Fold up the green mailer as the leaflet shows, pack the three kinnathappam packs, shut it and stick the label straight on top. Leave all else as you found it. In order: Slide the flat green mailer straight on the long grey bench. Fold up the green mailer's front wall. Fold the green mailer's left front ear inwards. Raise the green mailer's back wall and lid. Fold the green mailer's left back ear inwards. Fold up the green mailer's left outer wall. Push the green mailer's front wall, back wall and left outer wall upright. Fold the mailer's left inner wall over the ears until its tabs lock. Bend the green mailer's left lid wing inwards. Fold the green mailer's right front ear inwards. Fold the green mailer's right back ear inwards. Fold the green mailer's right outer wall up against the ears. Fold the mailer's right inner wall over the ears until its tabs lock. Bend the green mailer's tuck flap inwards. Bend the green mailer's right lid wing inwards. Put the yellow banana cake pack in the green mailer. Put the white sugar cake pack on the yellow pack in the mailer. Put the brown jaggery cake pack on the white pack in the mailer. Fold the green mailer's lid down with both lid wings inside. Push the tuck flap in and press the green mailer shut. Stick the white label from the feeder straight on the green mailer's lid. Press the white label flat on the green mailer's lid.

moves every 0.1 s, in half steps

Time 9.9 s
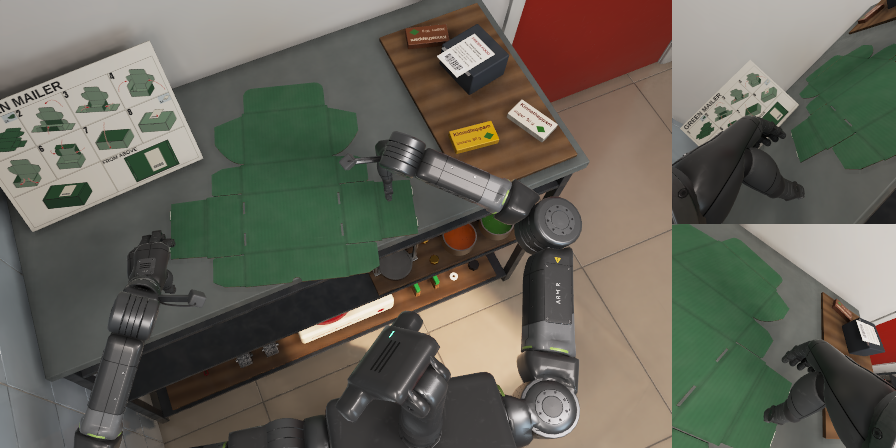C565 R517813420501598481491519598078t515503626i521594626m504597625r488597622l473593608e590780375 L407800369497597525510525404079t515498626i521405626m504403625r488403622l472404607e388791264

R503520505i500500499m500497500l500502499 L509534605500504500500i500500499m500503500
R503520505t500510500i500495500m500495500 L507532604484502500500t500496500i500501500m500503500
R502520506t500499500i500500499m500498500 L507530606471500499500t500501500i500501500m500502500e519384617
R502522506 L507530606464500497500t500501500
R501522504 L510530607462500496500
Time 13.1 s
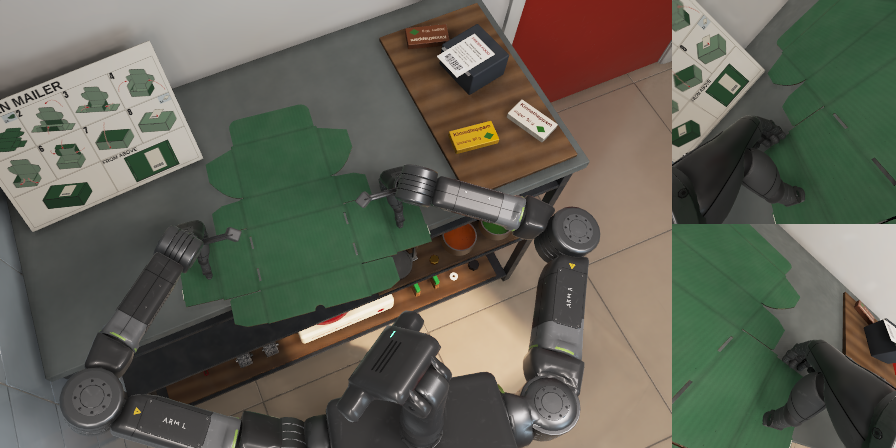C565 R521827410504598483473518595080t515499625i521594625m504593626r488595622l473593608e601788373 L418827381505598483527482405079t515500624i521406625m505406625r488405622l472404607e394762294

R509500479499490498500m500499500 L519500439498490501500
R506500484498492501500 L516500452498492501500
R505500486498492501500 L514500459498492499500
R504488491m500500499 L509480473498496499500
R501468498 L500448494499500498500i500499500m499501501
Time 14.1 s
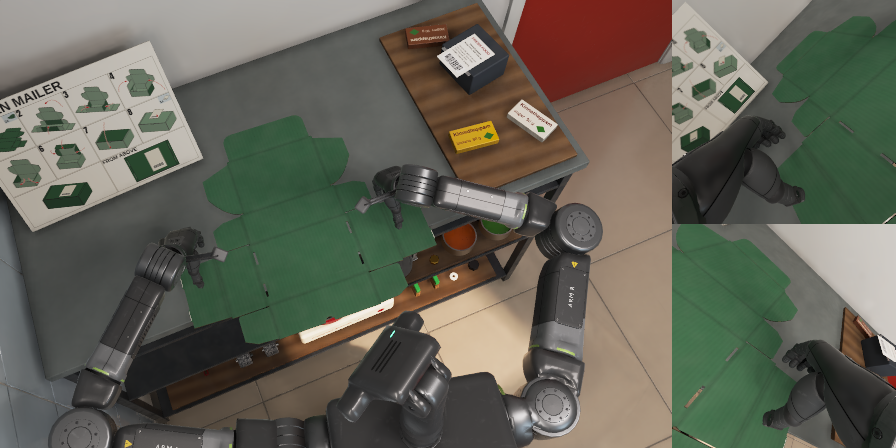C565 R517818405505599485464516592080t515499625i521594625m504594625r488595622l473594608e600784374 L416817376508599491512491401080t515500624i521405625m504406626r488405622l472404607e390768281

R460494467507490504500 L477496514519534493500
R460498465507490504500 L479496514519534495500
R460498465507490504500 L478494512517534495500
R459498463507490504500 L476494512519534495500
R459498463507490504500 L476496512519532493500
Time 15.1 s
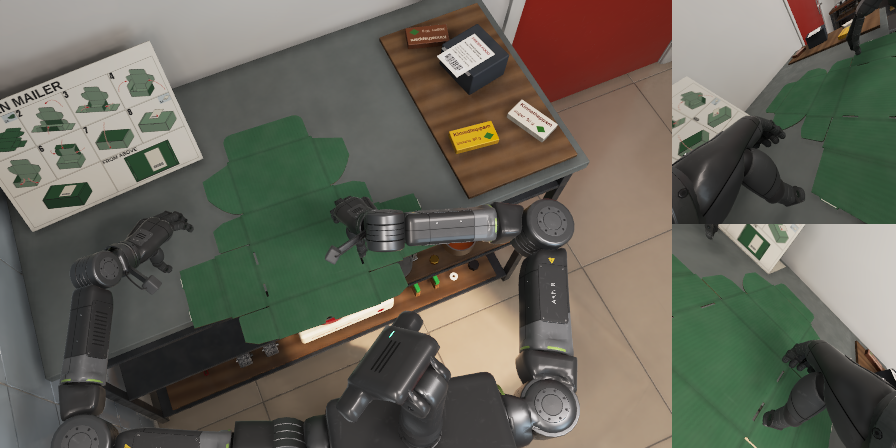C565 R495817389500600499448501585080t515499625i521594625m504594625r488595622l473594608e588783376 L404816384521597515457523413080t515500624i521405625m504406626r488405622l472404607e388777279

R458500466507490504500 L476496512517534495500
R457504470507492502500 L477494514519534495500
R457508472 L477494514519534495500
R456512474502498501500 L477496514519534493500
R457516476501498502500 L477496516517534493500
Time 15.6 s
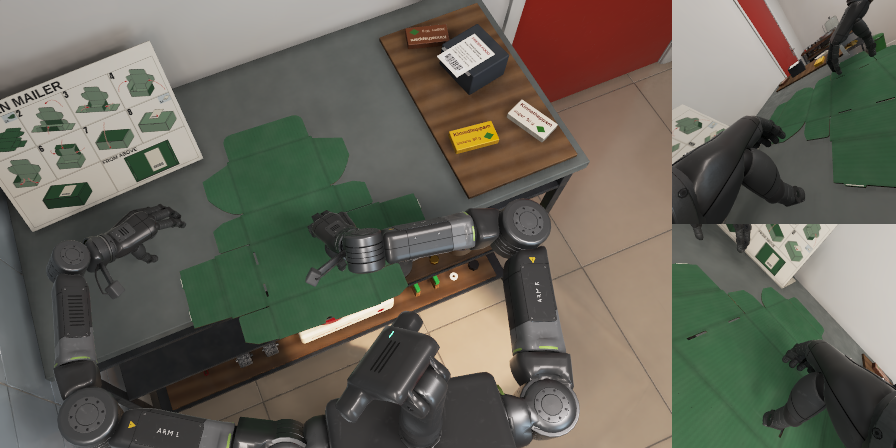C565 R484819382498600503444497583080t515499625i521594625m504594625r488595622l473594608e578784376 L398815388531592522436538433080t515501624i521405625m504406626r488405622l472404607e389776289

R456518481 L477494516519534495500
R456520481e451504496 L481494513517530495500
R465516484 L487498507512522497500
R483506492502500501500 L494498502
hold
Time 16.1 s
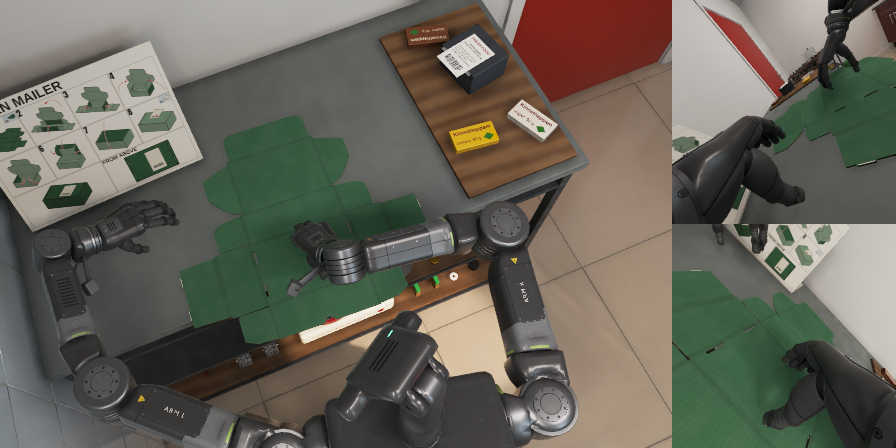C565 R476823379498600503444496582080t515499625i521594625m504594625r488595622l473594608e568786376 L394815391539589525426546450080t515501624i521405625m504406626r488405622l472404607e392780302

R503496497
hold
hold
hold
L503498497
L505496497
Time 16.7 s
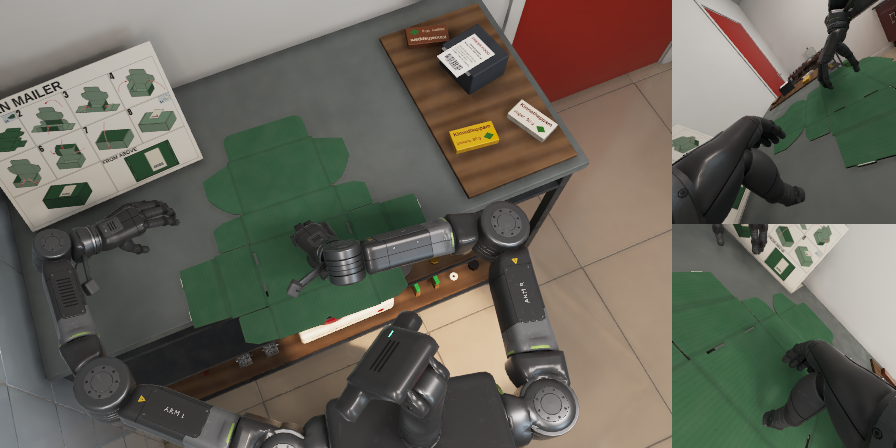C565 R476823379498600503443496582080t515499625i521594625m504594625r488595622l473594608e568786376 L394815391538589525426546450080t515501624i521405625m504406626r488405622l472404607e392780302

hold
hold
hold
Lt502485500i501493499m500515500r500515500l498506502
Lt504470500i502483495m500513501r498516501l497516505
Lt503467499i503483495m500517498r497517499l497516504
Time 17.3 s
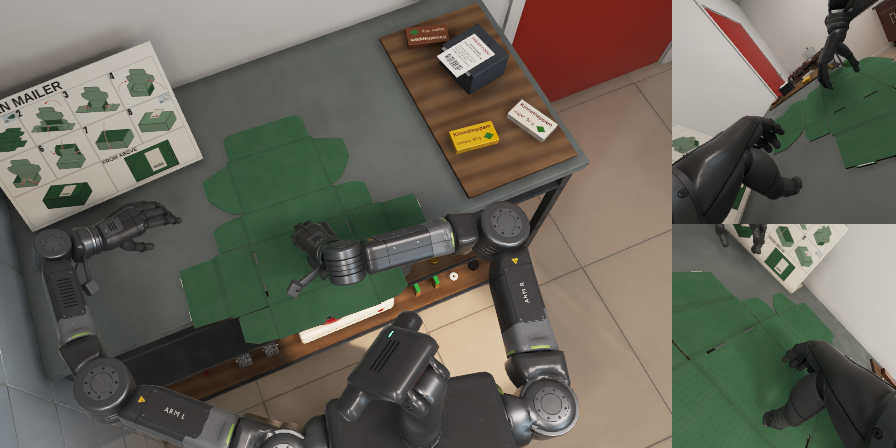C565 R476823379497600503443496582080t515499625i521594625m504594625r488595622l473594608e568786376 L394815391538589525426546450060t518481625i522394623m504418626r486419622l469415610e392780302

L503496497t505463492i503483494m500517496r499517497l498516503
Lt505462483i502484492m501516495r501516496l501516501
Lt506465479i501488493m501516494r502516495l503515500
Lt505470475i501492494m501515493r502515494l504515499
Lt504477478i501490492m500514492r502514493l505514497
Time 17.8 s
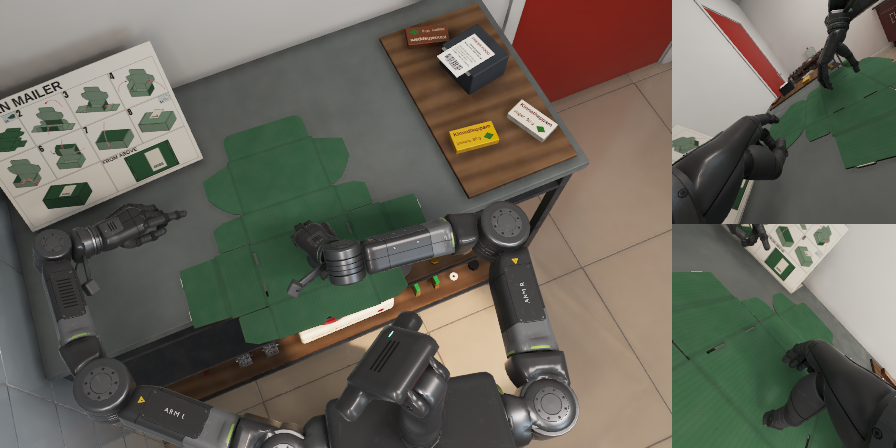C565 R476823379497600503443496582080t515499625i521594625m504594625r488595622l473594608e568786376 L394815391538589525426546450004t525427599i525374613m505444617r488444615l472439611e392780302

Lt503485484i501490491m500513491r502513492l505514496
Li501489490m500512490r502513491l506513495
Li501489489m501511490r501512490l505513494
Lm500510489r502511490l504513493
Lm500509488r501510489l506511493
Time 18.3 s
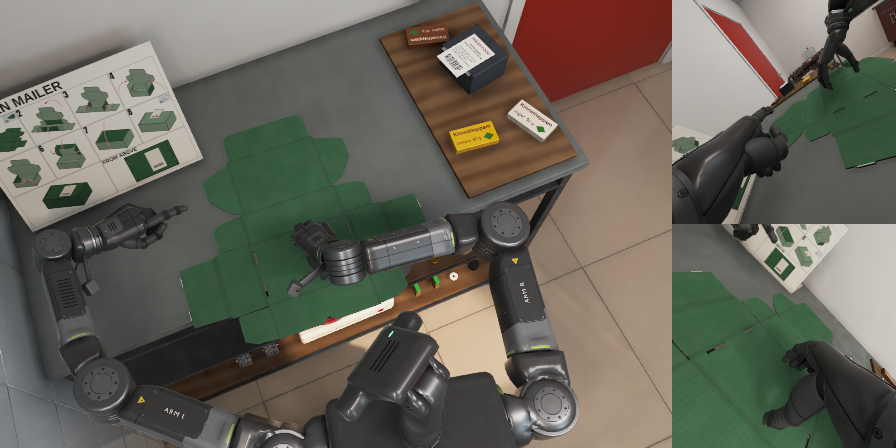C565 R476823379497600503443496582080t515499625i521594625m504594625r488595622l473594608e568786376 L394815391538589525426546450000t528417587i526358598m505462601r490464600l475459604e392780302

Lt498500500m500508488r501509489l507511492
Lm500507488r501508488l508509492
Lt500500501m501506488r501507488l506504494
L504496499t501500500m500503490r501505488l504502495
Lm500501492r501503490l503501496
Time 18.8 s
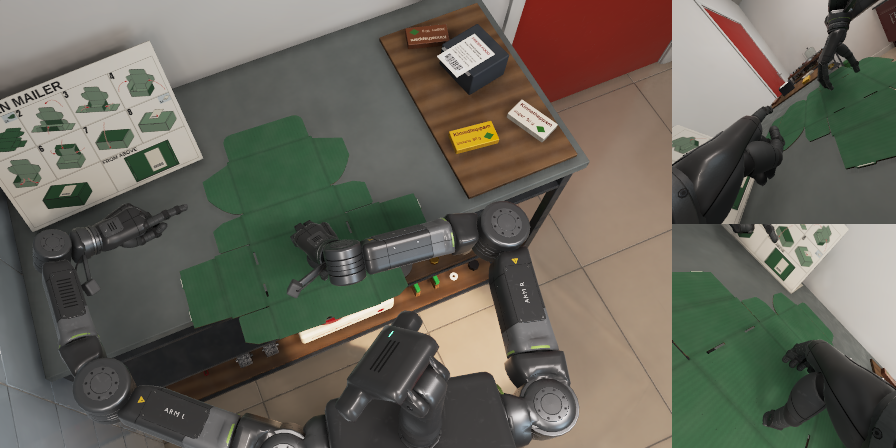C565 R476823379497600503443496582080t515499625i521594625m504594625r488595622l473594608e568786376 L394815391538589525426546450000t527416588i527357597m505472582r492475581l482470593e392780302

Lm500499495r500501493l503501496
L503496497m500498495r500499494l503501496
Lm500498495r500499495l503501496
Lm500498495r500498495l503501496
Lm500497496r499498495l503501496
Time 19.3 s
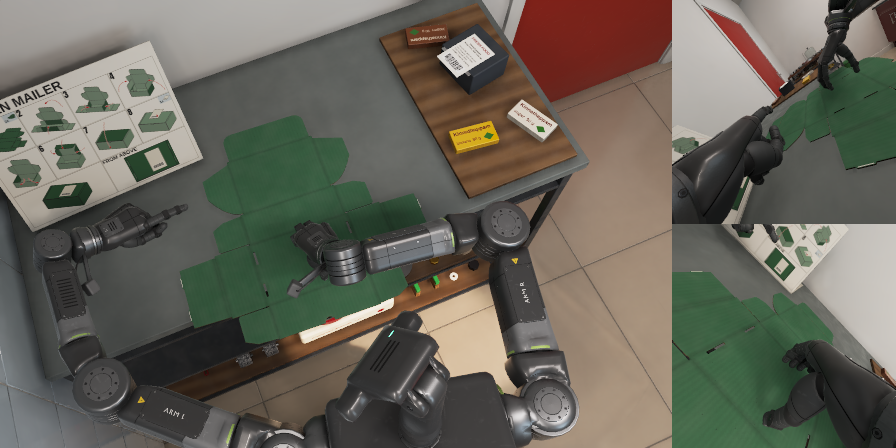C565 R476823379497600503443496582080t515499625i521594625m504594625r488595622l473594608e568786376 L394814391538589525426546450000t527416587i527357597m505469574r492473572l483472587e392780302

L506494498501502502500m500497496r499498495l502500496
L508492498501502504500m500497496r499498496l502500496
L512492499500502506500m500497496r500497496l502500496
L514490498500504506500m500497496r500497496l502500495
L514488498500504508500m500497496r500497496l501500495e502486501
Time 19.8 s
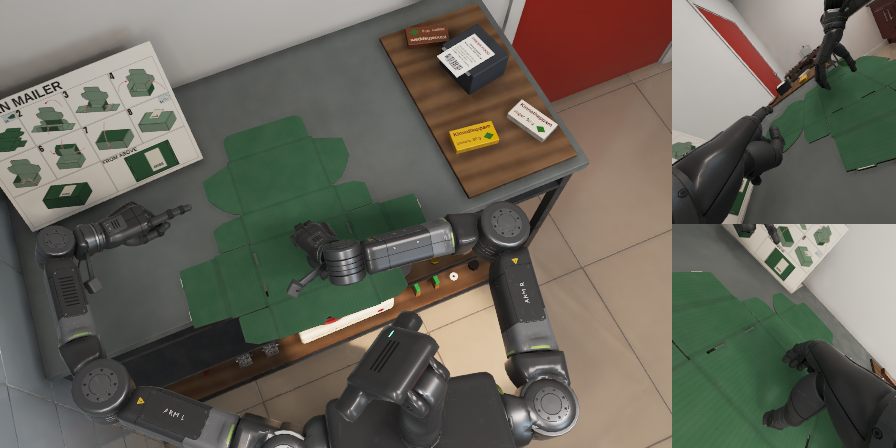C565 R476823379497600503443496582080t515499625i521594625m504594625r488595622l473594608e568786376 L396813391535590524424543452000t527416587i527357597m505464567r491469565l484473581e392779302

L516488498498506509500m500496497r499497496l501500495e505478505
L517486495497506511500m500497497r499497497l501500495e505476503
L519484493497506513500r499497497l501500495e503474497
Re498496499 L518484491498506515500r499496497l501500495e505468495
L516484490498506515500l501499495e507468494
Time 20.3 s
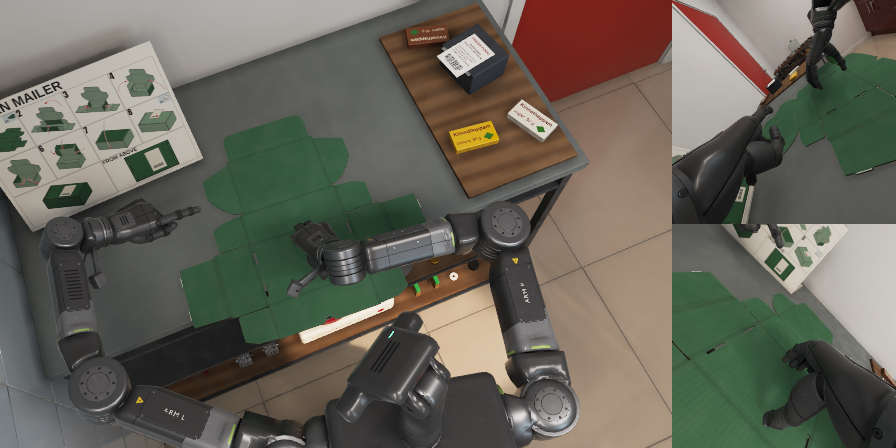C565 R476823379498600503443496582080t515499625i521594625m504594625r488595622l473594608e569785375 L399811389527594520417533455000t527416587i527357597m505460564r490463559l483473573e393772301

L513486486498504517500l501499496e504466493
L512484482496504518500l501499496e505464488
L508484477496504518500l501499496e507460486
L507486473496504518500l500499496e508458483
L503486470497502519500l500499496e508456477
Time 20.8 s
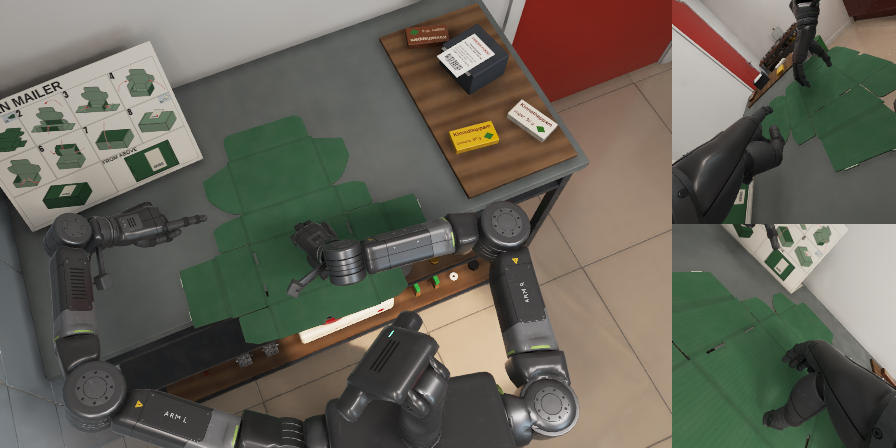C565 R476823379497600503443496582080t515499625i521594625m504594625r488595622l473594608e569785376 L401808385513598517412519457000t527416587i527357597m505460564r490462559l482471567e394763297

L499488465495502520500l500498496e511456472
L495488458495500520500l500498496e510456468
L490490453494498518500l500498497e509460464
L486492448494496518500l500498497e510462458
L483496442496496518500l500498497e511464454
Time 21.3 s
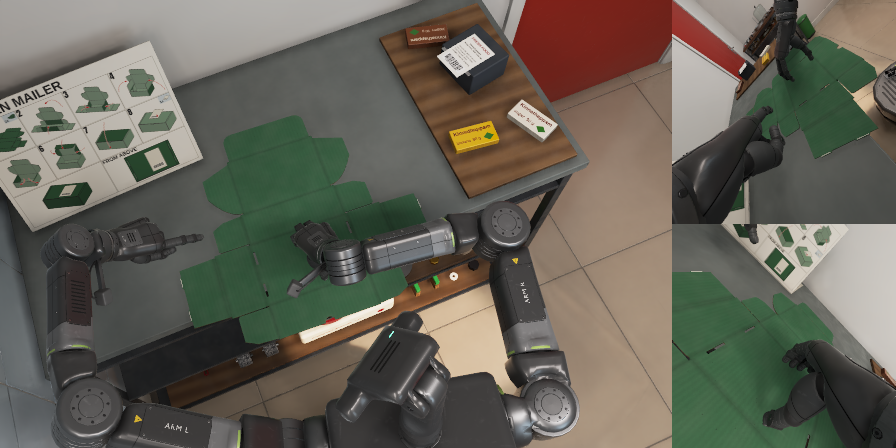C565 R476823379497600503443496582080t515499625i521594625m504594625r488595622l473594608e569785375 L397807374497599513411503455000t527416587i527357597m505460564r490462559l481468562e396753288

L481496437496494516500l500498497e513464449
L478498431495492514500l500498497e514468445
L478502425495492512500l500498497e513472441
L480506423496490509500l500497497e512478437
L480510418496490507500l500497497e514482434
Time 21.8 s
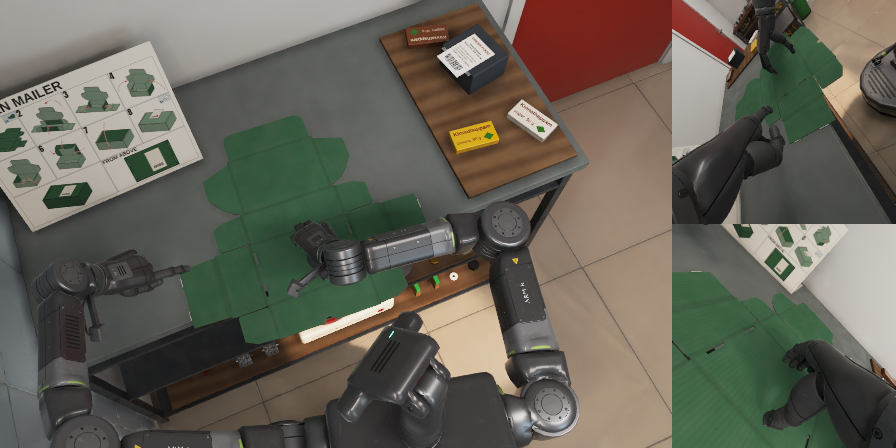C565 R476823379497600503443496582080t515499625i521594625m504594625r488595622l473594608e569785375 L391808356486599510414493449000t527416587i527357597m505460564r490462559l480465557e400745272

L484516415495488505500l500497497e515490432
L488520416497488503500l500498498e515496430
L495526417498486501500l500499499
L501530417499486496500
L508534419500488494500
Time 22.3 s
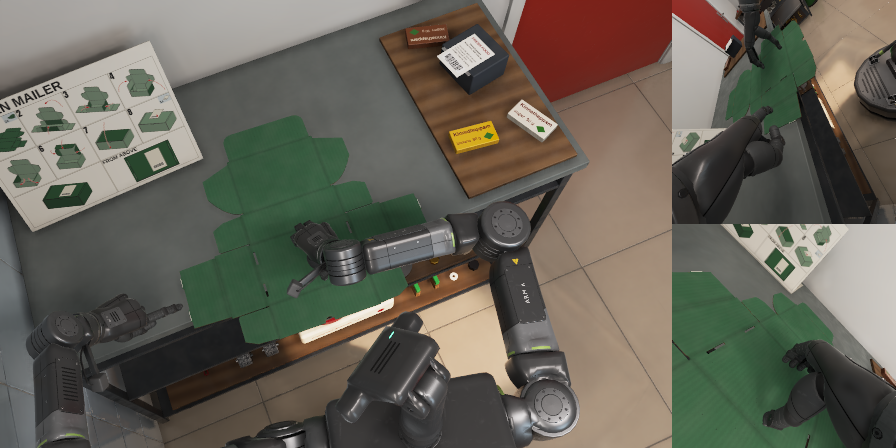C565 R476823379497600503443496582080t515499625i521594625m504594625r488595622l473594608e569785375 L389814335485599507421492440000t527416587i527357597m505460564r490462559l479463555e404744254

L515536424502488491500e514522428
L523540430503490489500e512530429
L531542436505490488500e513536432
L539542444505490486500e515538438
L545542451504492484500e513542441
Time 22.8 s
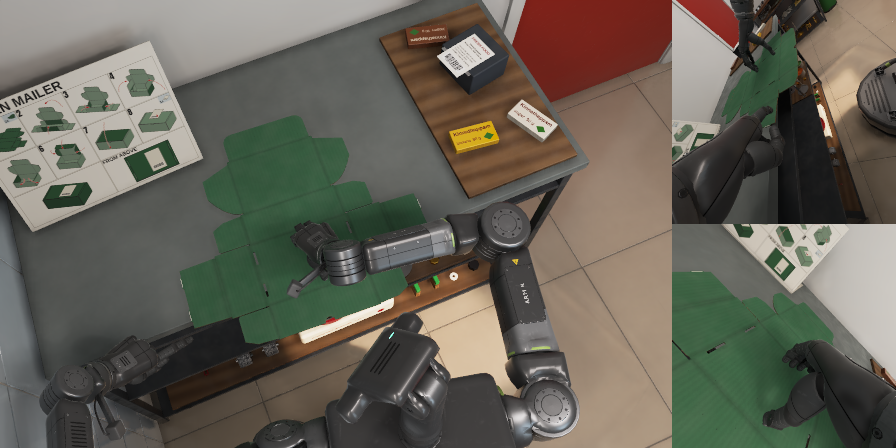C565 R476823379497600503443496582080t515499625i521594625m504594625r488595622l473594608e569785376 L396825320495599510426503433000t527416587i527357597m505460564r490462559l479463555e408751236

L549540460506494484500e511546447
R502498499 L553540467508494483500e512548451
L557538475510496483500e511550456
L561532480509498481500e510550460
L562528486509498481500e509550464
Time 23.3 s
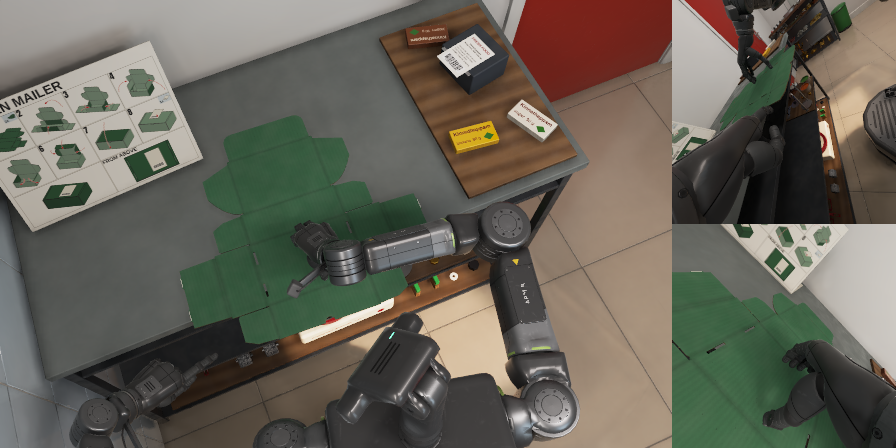C565 R476823379497600503443496582080t515499625i521594625m504594625r488595622l473594608e569785376 L410835313509598518430519431000t527416587i527357597m505460564r490462559l479463555e411763224

L562524492510498483500e509548471
L559520497510500485500e508546475
L558516499509500485500e507546480
L554512500509502485500e506544484
L550508503509502485500e505540486
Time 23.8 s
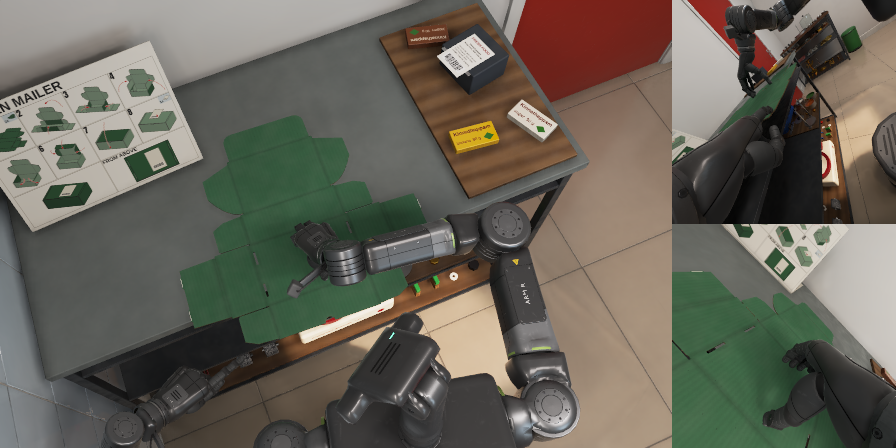C565 R476823379497600503443496582080t515499625i521594625m504594625r488595622l473594608e569785376 L425840313522594526434534433000t527416587i527357597m505460564r490462559l479463555e413774218

L545506505509502487500e505534488
L540504504508500490500e506530490
L534502503506502492500e504526491
L528500503504502493500e501522496
L521498503e501516498
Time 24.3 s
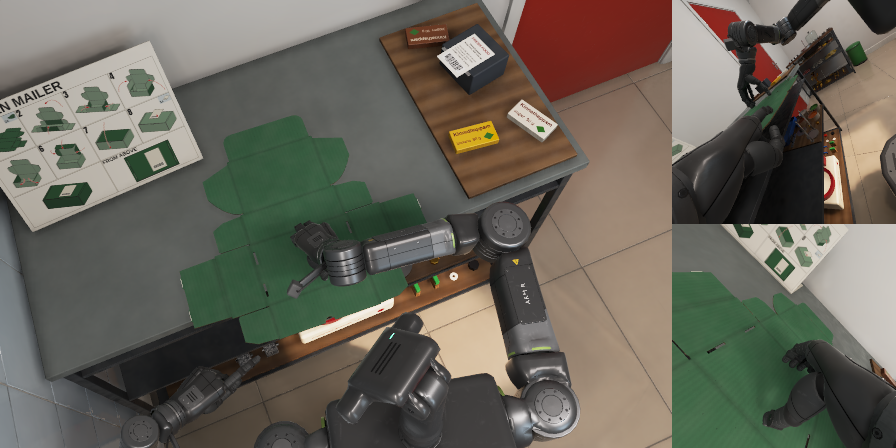C565 R476823379497600503443496582080t515499625i521594625m504594625r488595622l473594608e569785376 L433840314529591530436542436000t527416587i527357597m505460564r490462559l479463555e414781216

L515498502501500496500
L509498502501500498500
hold
L502498499
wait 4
L501498502
